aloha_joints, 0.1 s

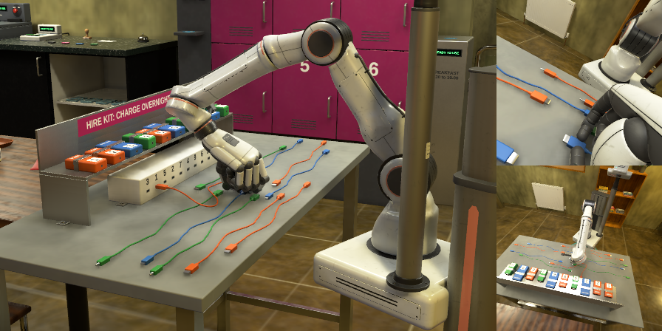R joints -24 28 92 -50 120 144, 495 113 820, 8 -17 -98, -91 -40 0, 0, tips 25 51 155, 25 83 156, 9 62 98, -14 57 87, -30 57 78. Torso joints 360. Base. Camera -793 1290 1401, 71 -65 -28, -68 -73 0
[-0.411, 0.488, 1.605, -0.874, 2.101, 2.514, 0.00, 0.025, 0.051, 0.155, 0.025, 0.083, 0.156, 0.009, 0.062, 0.098, -0.014, 0.057, 0.087, -0.030, 0.057, 0.078, 0.360, 0.000, 0.000, 0.000]

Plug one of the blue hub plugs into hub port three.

[-0.412, 0.488, 1.606, -0.873, 2.101, 2.514, 0.00, 0.028, 0.077, 0.140, 0.030, 0.059, 0.142, 0.009, 0.062, 0.094, -0.014, 0.058, 0.083, -0.030, 0.058, 0.075, 0.360, 0.000, 0.000, 0.000]
